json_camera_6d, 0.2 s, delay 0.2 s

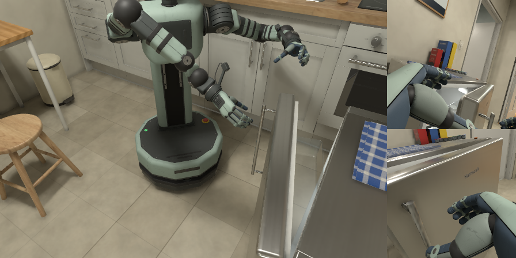R 175 -48 908, 85 38 36, 3 65 -76, 58, tips 13 4 105, 18 75 106, 3 75 105, -10 75 102. L 333 -244 970, -65 65 -39, -61 -13 79, 81, tips 13 10 103, 18 -89 104, 3 -89 105, -11 -90 102. Camera 1337, -3 -76 -65
{"right": {"position": [0.175, -0.048, 0.908], "rotation": [0.524, -0.660, -0.539, 0.034, 0.648, -0.761], "gripper": 0.058, "thumb": [0.013, 0.004, 0.105], "index": [0.018, 0.075, 0.106], "middle": [0.003, 0.075, 0.105], "ring": [-0.010, 0.075, 0.102]}, "left": {"position": [0.333, -0.244, 0.970], "rotation": [-0.460, -0.748, -0.479, -0.605, -0.131, 0.785], "gripper": 0.081, "thumb": [0.013, 0.010, 0.103], "index": [0.018, -0.089, 0.104], "middle": [0.003, -0.089, 0.105], "ring": [-0.011, -0.090, 0.102]}}

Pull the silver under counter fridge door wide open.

{"right": {"position": [0.184, -0.044, 0.911], "rotation": [0.524, -0.660, -0.539, 0.034, 0.648, -0.761], "gripper": 0.051, "thumb": [0.013, 0.008, 0.105], "index": [0.018, 0.071, 0.106], "middle": [0.003, 0.070, 0.105], "ring": [-0.010, 0.071, 0.102]}, "left": {"position": [0.333, -0.244, 0.970], "rotation": [-0.461, -0.748, -0.478, -0.605, -0.129, 0.786], "gripper": 0.081, "thumb": [0.013, 0.010, 0.103], "index": [0.018, -0.089, 0.104], "middle": [0.003, -0.089, 0.105], "ring": [-0.011, -0.090, 0.102]}}
